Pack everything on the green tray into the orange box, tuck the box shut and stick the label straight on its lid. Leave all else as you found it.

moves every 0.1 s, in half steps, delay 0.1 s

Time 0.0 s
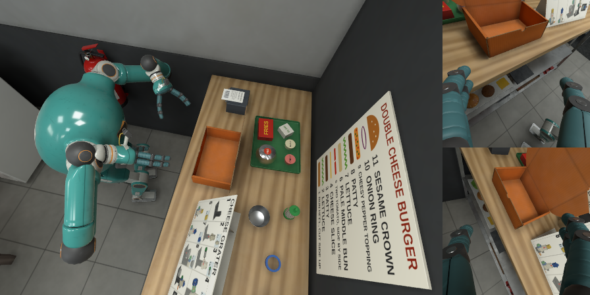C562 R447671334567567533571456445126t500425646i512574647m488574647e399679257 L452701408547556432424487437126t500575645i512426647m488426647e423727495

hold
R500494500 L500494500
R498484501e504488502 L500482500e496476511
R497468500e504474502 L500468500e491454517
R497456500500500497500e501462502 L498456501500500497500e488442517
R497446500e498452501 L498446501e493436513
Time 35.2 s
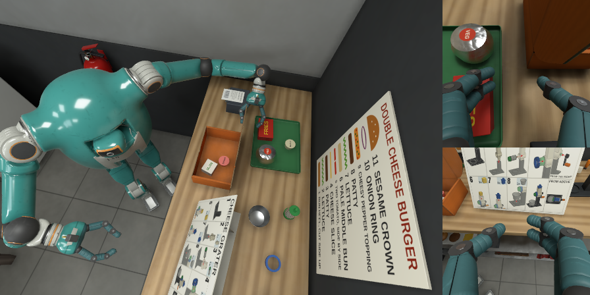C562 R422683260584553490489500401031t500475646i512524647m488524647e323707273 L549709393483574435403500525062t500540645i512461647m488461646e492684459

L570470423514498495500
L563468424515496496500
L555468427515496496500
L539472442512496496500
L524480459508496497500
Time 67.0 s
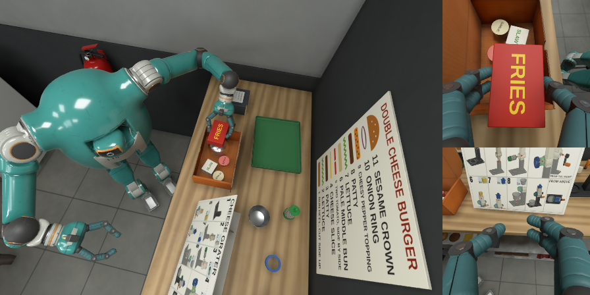C562 R422683260584553490489500401031t500475646i512524647m488524647e323708273 L504701371483581445404500529070t500546645i512458647m488459647e486677469

L474502394
L476502397
L482502411499500498500
L487502434
L494502459
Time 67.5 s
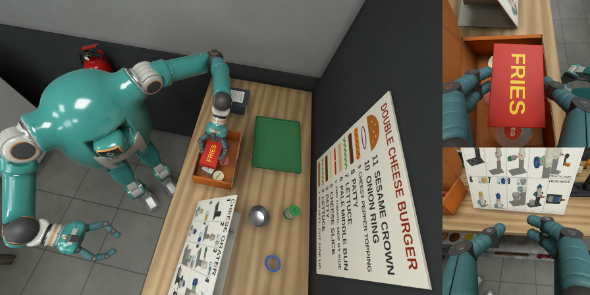C562 R422683260584553490489500401031t500475646i512524647m488524647e323708273 L497702347483582445404500530070t500546645i512458647m488459647e501668453

L498500481
hold
hold
hold
L502516499
L502534499500498500500
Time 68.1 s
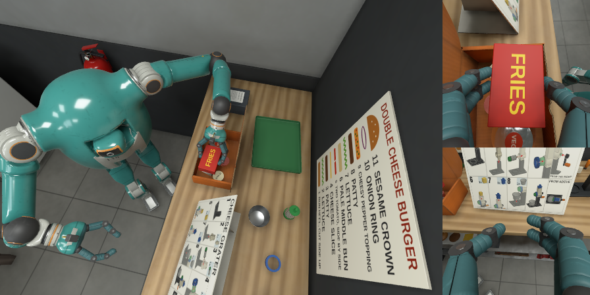C562 R422683260584553490489500401031t500475646i512524647m488524647e323708273 L497703345483581444404500529070t500546645i512458647m488459647e502669451

L502546499
L502546499
L500542500
L501534502
L501522502
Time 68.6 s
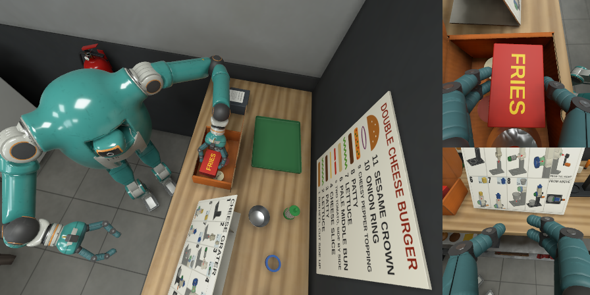C562 R422683260584553490489500401031t500475646i512524647m488524647e323708273 L497714345483581444404500529070t500546645i512458647m488459647e500675452

L500516500
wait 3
L500500500t500493500i500506499m500506499
Lt500498500i500502500m500502500
Lt500501500i500499500m500499500
Lt500502500i500498500m500498500
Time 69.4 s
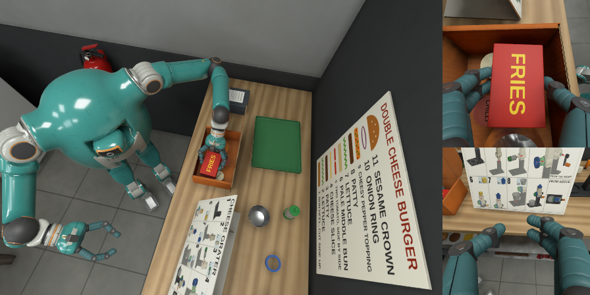C562 R422683260584553490489500401031t500475646i512524647m488524647e323708273 L498717345483581444404500529073t500547645i512457647m488457647e500676452

Lt500503500i500497500m500497500
Lt500504500i500496500m500496500
Lt500504500i500495500m500494500
Lt500501500
hold
hold
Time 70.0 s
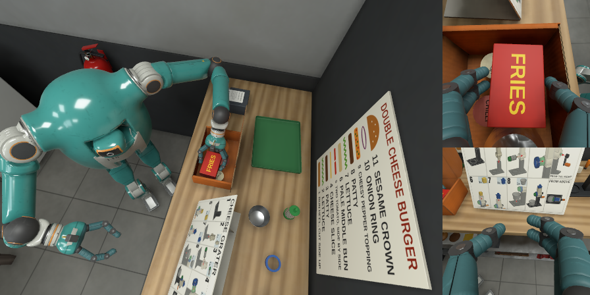C562 R422683260584553490489500401031t500475646i512524647m488524647e323708273 L497717345483581444404500529082t500551645i512452647m488451647e500676452

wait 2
L501496502
L501476504
L502452506497498500500
L498430491488496501500
L494418472479494506500
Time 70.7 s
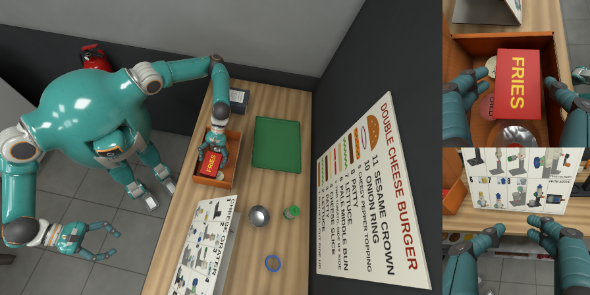C562 R422683260584553490489500401031t500475646i512524647m488524647e323708273 L498710345484580443404501528082t500551645i512452647m488451647e500673453

L488420451475488507500
L483434442474486505500
L484452449478488504500
L489468463484492505500
L495484481
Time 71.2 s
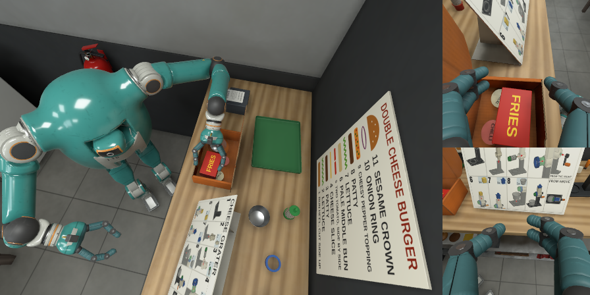C562 R422683260584553490489500401031t500475646i512524647m488524647e323708273 L494691332487565425402500517082t500551645i512452647m488451647e503674448

L498494494
L500500500500498500500
hold
hold
hold
B499498506
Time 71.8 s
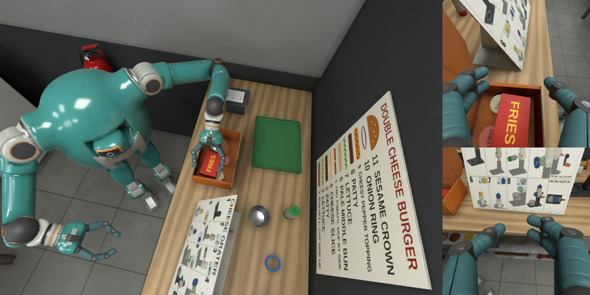C562 R422683260584553490489500401031t500475646i512524647m488524647e323708273 L494691331488564424401500516082t500551645i512452647m488451647e503674447

B497495518
B495491531
B494487543
B493483553
B492480562
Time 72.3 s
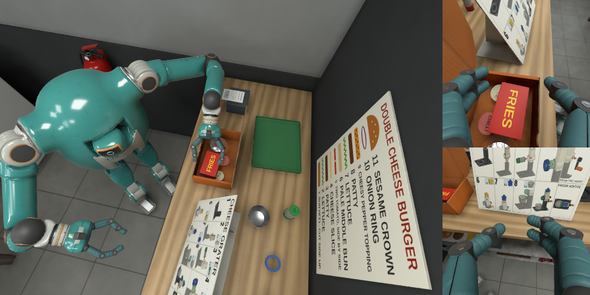C562 R429683264585553499499500400031t500475646i512524647m488524647e331708265 L493691342495564424400500506082t500551645i512452647m488451647e487674461

B491478569
B490477575
B490476576
B490476577
B490477575
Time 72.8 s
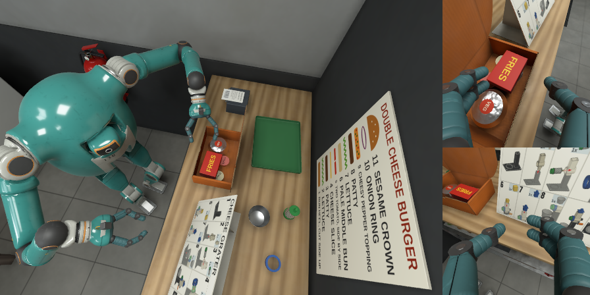C562 R445683276582553522526500403031t500475646i512524647m488524647e351708251 L486691369516564425402500479082t500551645i512452647m488451647e448674481

B490478572
B491480565
B493483556
B494485546
B495489535
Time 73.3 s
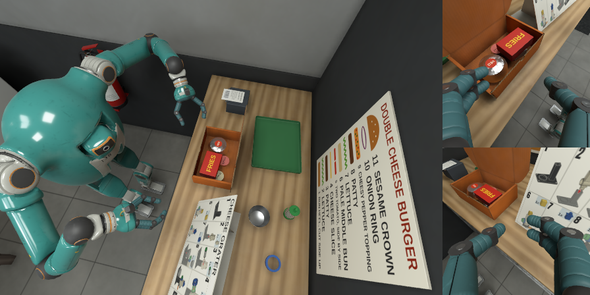C562 R457683290574553541548500413031t500475646i512524647m488524647e370708244 L474691390534564431410500456082t500551645i512452647m488451647e412674490

B497493522
B499497510
hold
hold
hold
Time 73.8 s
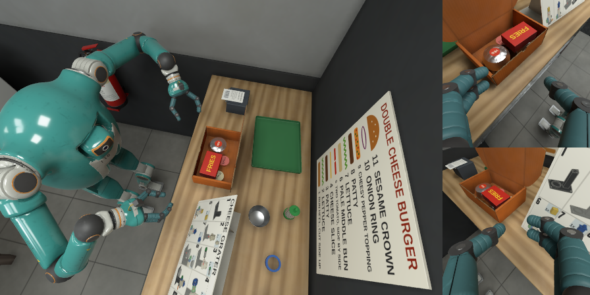C562 R459683294572553545553500415031t500475646i512524647m488524647e374708243 L471691395537564433413500451082t500551645i512452647m488451647e406674491

hold
hold
hold
R518490504500496497500t500497500i500503500m500503500 L520490503498504497500t500495500i500503500m500503500
R539478505501490494500t500493500i500507500m500507500 L542476503495508494500t500486500i500511500m500511500
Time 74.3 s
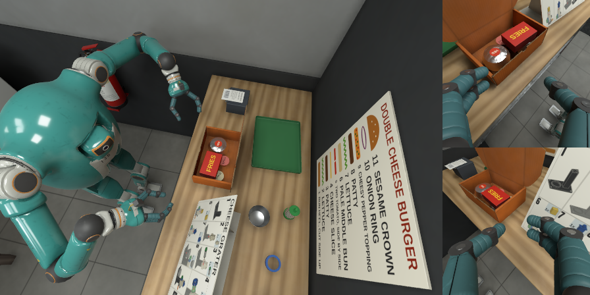C562 R459683294572553545553500416031t500475646i512524647m488524647e374708243 L471691395537564433413500452082t500550645i512452647m488451647e406674491

R560466509502486493500i500507500m500507500 L565464506491512492500i500512500m500512500
R575458513504484492500 L580456506490514490500i500512500m500512500
R583454516505486491500 L589450507488516491500t500499500i500501500m500502500
R583454516507486490500 L589446507488516491500t500496500i500503500m500503500
R585452518507484487500 L588444506488516491500t500497500i500504500m500503500
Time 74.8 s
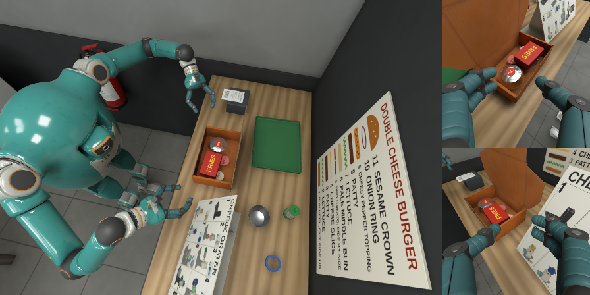C562 R480671298568545558565498424045t500468646i512531647m488531647e393700247 L494677396532554422407504464057t500538645i512463647m488463647e420677482

R585454518506482485500 L588444503490516493500t500495500m500505500
R586458522508480484500 L590444502488516494500t500499500i500501500m500501500
R586460527508480484500 L591446500484516492500t500496499i500503499m500503499
R586464532507478487500 L589450497480516490500t500498500i500502500m500503500
R585464535507478487500 L589450494477516490500t500497500i500503500m500503500
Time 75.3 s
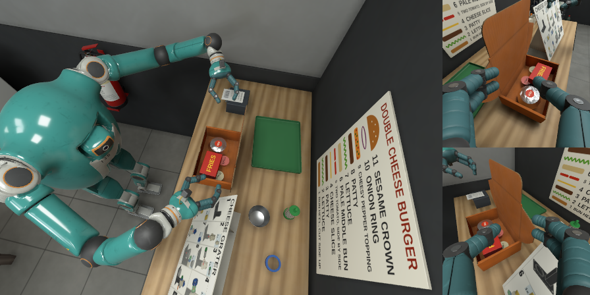C562 R503659305561532573578493438046t500468646i512531647m488531647e411689257 L517662396522540411403507479047t500532645i512468646m488468646e440673464

R581470536509480488500 L584454488475512491500t500494499i500505499m500505499
R571478533507482490500 L573464479475508491500t500500501i500501500m500501500
R550490532 L548482471484504495500t500502500i500499500
R529500528 L524498469t500503501
R512506516500500500500 L508504481m500499500
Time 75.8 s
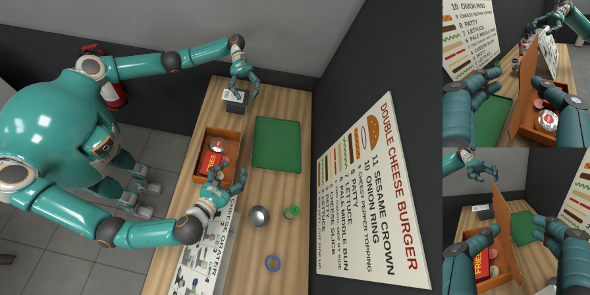C562 R519654314553524582585490448046t500468646i512531647m488531647e423677269 L533654390517524404402509485045t500532645i512470646m488470647e452664445

L501502494
hold
hold
hold
hold
R505504519t500505500i500495500m500494500 L499506483500498500500t500495500i500505500m500505500
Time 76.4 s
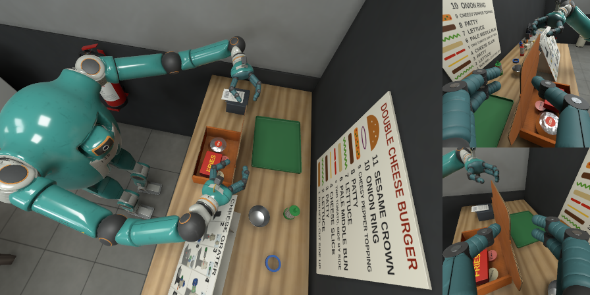C562 R519654315552524582585490448046t500468646i512531647m488531647e423677270 L533654389517524404402509484046t500532646i512469646m488469646e452665445

R509508538500502500500 L500510464
R511510544t500505500i500494500 L498512458t500494500
R509510541t500505500i500494500m500494500 L496510462t500494500i500505500m500505500
R506510534t500505500i500494500m500494500 L494510466t500494500i500504500m500505500
R505508529t500505500i500494500m500494500 L495508474t500494500i500505500
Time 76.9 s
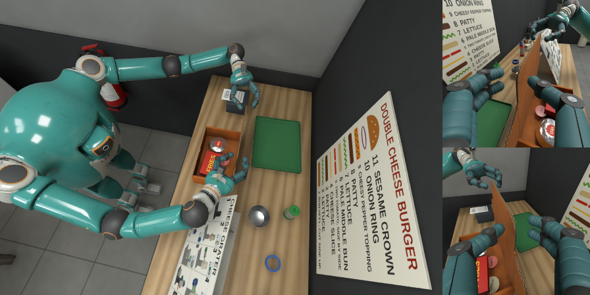C562 R521656324553524581585490448032t500475646i512524647m488524647e425678274 L532657380518524405402509484032t500525646i512475646m488475646e452669443

R502504516t500505500i500494500m500494500 L496504485t500494500i500504500m500505500
Rt500505500i500494500m500494500 Lt500494500i500504500m500504500
R500502500t500505500i500494500m500494500 Lt500494500i500504500m500504500
Rt500505500i500494500m500494500 Lt500494500i500504500m500505500
Rt500505500i500494500m500494500 Lt500495500i500504500
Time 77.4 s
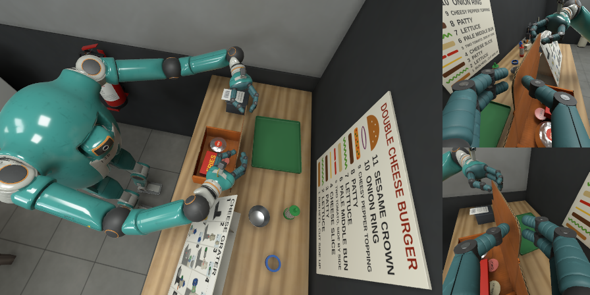C562 R522657327553524581585490448014t500483646i512515647m488514647e425679276 L532658378518524405402509484016t500515646i512482646m488482646e452671443

Rt500505500i500494500m500494500 Lt500495500i500504500m500505500
Rt500505500i500494500m500494500 Lt500494500i500504500m500505500
Rt500505500i500494500m500494500 Lt500494500i500504500m500505500
Rt500505500i500494500m500495500 Lt500499499i500504500m500505500
Rt500505500i500499499m500499499 Lt500500499i500504500m500505500
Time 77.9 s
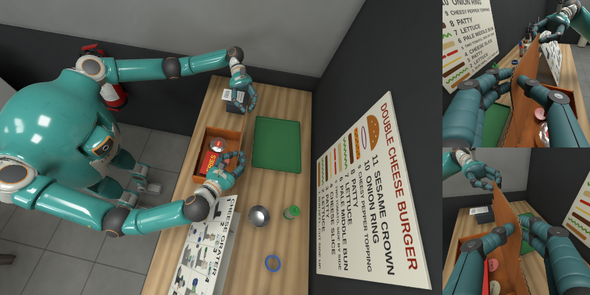C562 R522657327553524581585490447001t500490646i512508648m488508648e425679276 L532658378518524405402509484004t500509646i512487646m488489646e452671443

Rt500504498i500495497m500495497 Li500505500m500505500
Rt500512493i500488494m500488494 Li500505500m500505500
Rt500519489i500481491m500481491 Li500505500m500500499
Rt500522487i500480490m500480490 Li500505500m500499500
Rt500521488i500481491m500481491 Lt500494497i500503498m500505498
Ri500482491 Lt500485493i500509495m500512495
